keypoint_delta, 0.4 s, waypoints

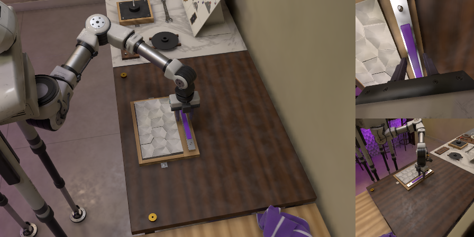R 29 1113 889, 0 100 0, 98 0 18, 41. Base. Camera 1154, 0 78 62, 100 0 0

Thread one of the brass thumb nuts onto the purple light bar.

R491470470500499505501499493 B500500500
